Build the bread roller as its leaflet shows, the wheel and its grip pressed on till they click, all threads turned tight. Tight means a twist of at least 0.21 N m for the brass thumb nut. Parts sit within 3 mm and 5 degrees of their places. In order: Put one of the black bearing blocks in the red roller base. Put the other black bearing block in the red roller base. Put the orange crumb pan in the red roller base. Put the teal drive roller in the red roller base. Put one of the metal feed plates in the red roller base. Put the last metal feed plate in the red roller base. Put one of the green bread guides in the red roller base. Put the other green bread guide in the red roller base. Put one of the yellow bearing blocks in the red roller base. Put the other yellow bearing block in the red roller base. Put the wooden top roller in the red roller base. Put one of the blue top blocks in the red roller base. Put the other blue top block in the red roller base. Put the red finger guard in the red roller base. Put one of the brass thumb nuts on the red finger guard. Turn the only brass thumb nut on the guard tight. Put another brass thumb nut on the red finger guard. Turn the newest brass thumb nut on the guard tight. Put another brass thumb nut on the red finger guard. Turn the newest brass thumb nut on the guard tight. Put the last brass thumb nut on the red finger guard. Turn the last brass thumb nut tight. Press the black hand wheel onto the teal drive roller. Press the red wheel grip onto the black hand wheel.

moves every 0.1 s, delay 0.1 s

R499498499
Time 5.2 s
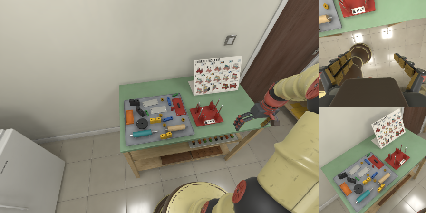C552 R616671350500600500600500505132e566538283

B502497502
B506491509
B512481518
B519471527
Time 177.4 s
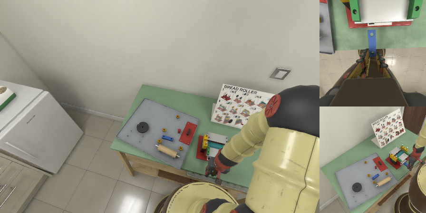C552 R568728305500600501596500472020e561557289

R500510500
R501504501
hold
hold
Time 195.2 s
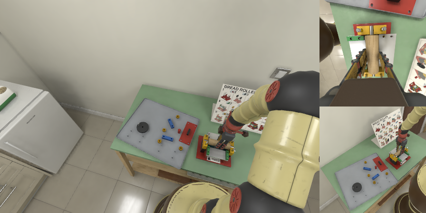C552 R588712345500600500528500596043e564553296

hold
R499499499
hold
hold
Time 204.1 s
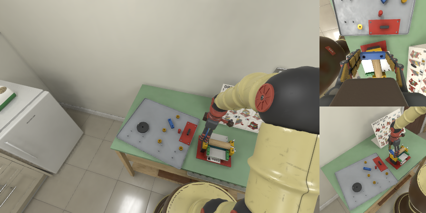C552 R566690351500600500537500593079e550542284

R511511497499492499500
R504516498499497499500
R501511499
R499504498501500500500
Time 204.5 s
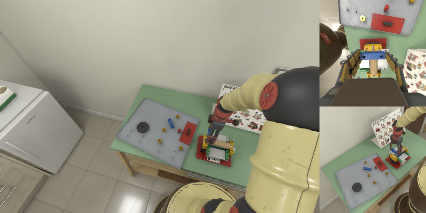C552 R570694351500600499527501596079e552544287

Re499505500
R500498498
hold
hold
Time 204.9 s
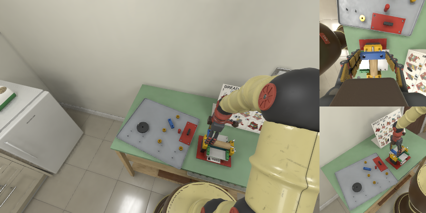C552 R570695350500600500527500596079e552544287

hold
hold
R499499499
hold
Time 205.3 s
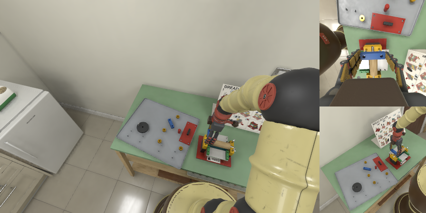C552 R570695350500600500527500596079e552544287

hold
hold
R499502499500500499500
R499505499
R499506499
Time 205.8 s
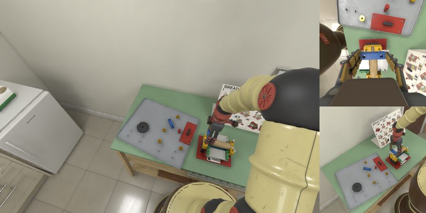C552 R569696351501600500527500596079e552545288

R499505499
R500504499
R500505499
R500512499
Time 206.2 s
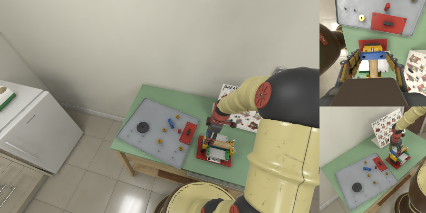C552 R569699351501600500527500596079e552546289

R500519499
R500515499
hold
hold
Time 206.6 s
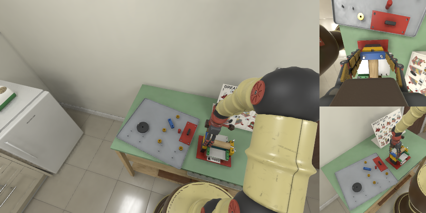C552 R569705351501600500528500596079e553549293

R500498498
hold
hold
R500502500
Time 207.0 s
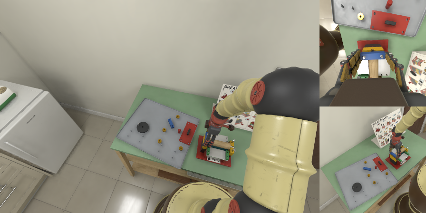C552 R569705351501600500528500596079e553549293

R500506499500500500510
R500509498
R501508499
hold
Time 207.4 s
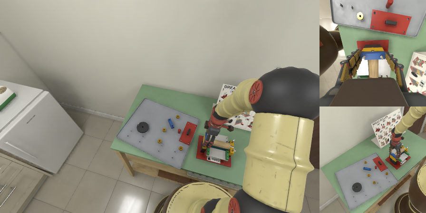C552 R569708350501600500528500596079e554551296

R500500499
hold
hold
hold
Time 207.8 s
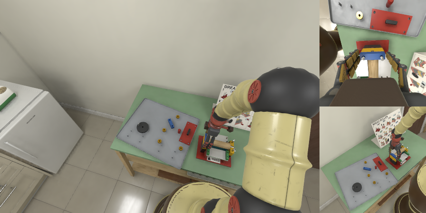C552 R569709351501600500528500596089e554551296

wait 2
R500490499
R500480499
R499465500
R495459503500498500505
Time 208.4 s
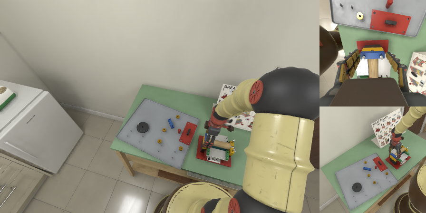C552 R569704350501600500528500596089e553547291

R483466515500495500500
R470483527500491500500
R461500536499489500500
R459507538500488500500
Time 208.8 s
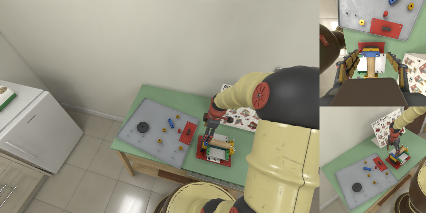C552 R561693359501600500519499598094e548546293

R458511537500488501500
R459511535501488501500
R460514534501488501500
R461518534501488501500
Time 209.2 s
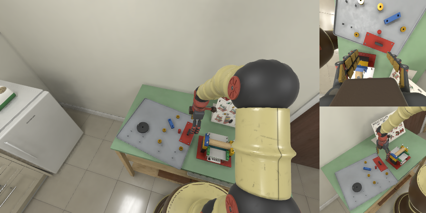C552 R545698373502600500503500600094e542552303

R462524534500487502500
R464529533501487502500
R467534530501488501500
R470536527501488501500
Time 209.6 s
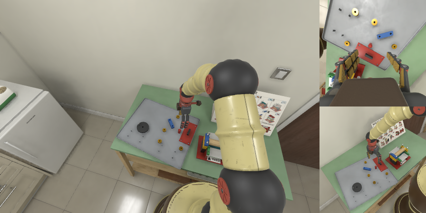C552 R531708387501600499486501599094e535563318

R472538525501488501500
R475537522501490502500
R484534514501493501500
R493528507
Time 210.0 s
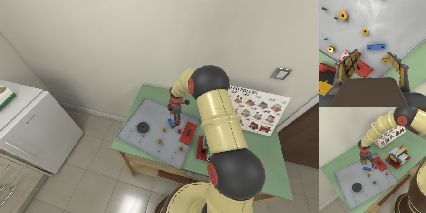C552 R520723396500600499471502596094e529576329

R499520501
R501511499
R501504499
hold
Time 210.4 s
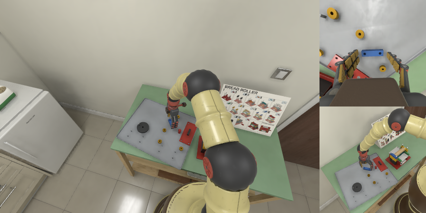C552 R519731397500600499470501595094e529580331

hold
hold
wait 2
R502498499
hold
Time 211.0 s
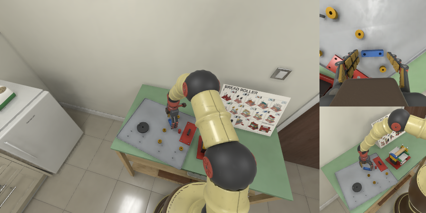C552 R519731397500600500470500595094e529580331

R502498499
hold
hold
R501505498501500501500
R501511497501500501460
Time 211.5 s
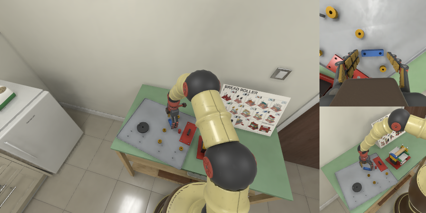C552 R519732398500600500470500595094e529580331

R501514497501500500460
R501510499501500500460
hold
R501500499500500500460
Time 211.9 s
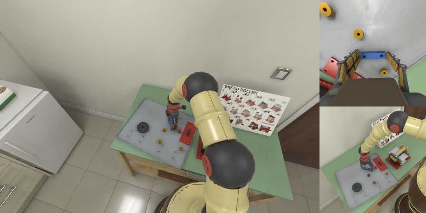C552 R519737397500600501470499595081e529583333

R501498499500500500460
R501499499500500500490
R501498499500500500490
R501498499500500500490
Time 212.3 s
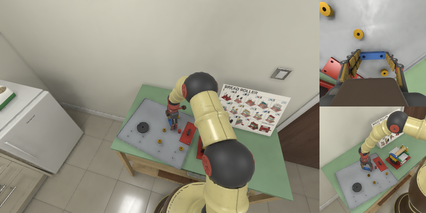C552 R519737397500600501470499595079e528584333

hold
hold
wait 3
R501490499
R501481499
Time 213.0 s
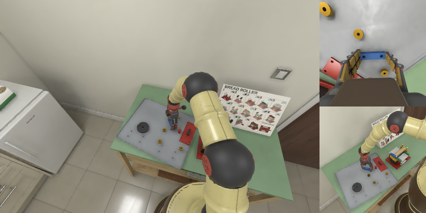C552 R519736397500600500470500595079e529583332

R501466500
R503457498
R510450493500502500500
R519450487499504500500
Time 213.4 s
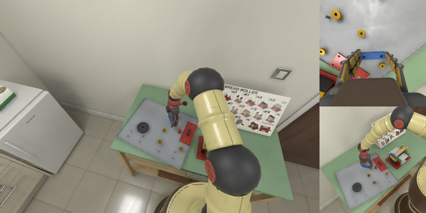C552 R520721396500600501470499595079e530572325

R530456480499506500500
R538463476499507500500
R543469473499509500500
R544470473499509500500
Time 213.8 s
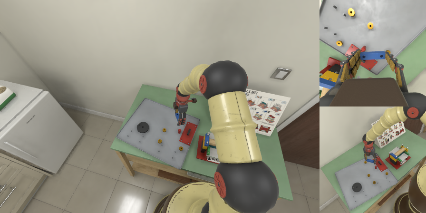C552 R533706388499600501480499598079e538560314

R545473471499509500500
R546476470499509499500
R547479470499509499500
R548482470499509499500
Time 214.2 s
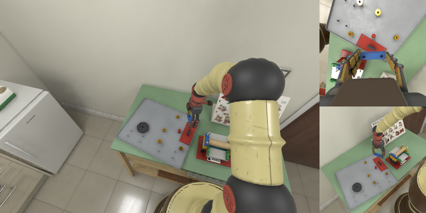C552 R551696376499600501492499600079e546551303

R548486469499509499500
R549489468499509499500
R549492468499509499500
R550493468499509499500
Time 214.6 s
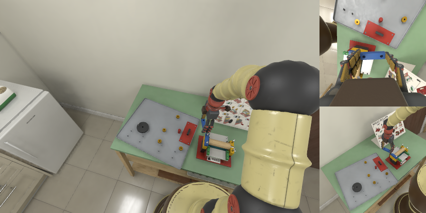C552 R570691364499600501505499600079e553546293

R550494467499508499500
R550494468499508499500
R549495468499509499500
R549494468499509499500
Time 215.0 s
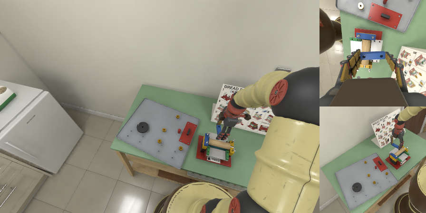C552 R589690352499600501516499599079e559544286

R548494468499509499500
R544497470499508499500
R531507479499506499500
R516517489
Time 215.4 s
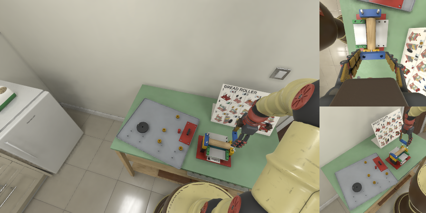C552 R606689341499600501527500596079e565544282

R504518496
R500512499
R499504499
hold
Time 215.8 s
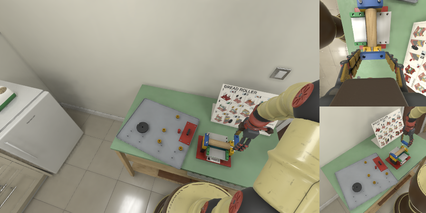C552 R607695340500600500527500596079e567546284

hold
hold
hold
hold
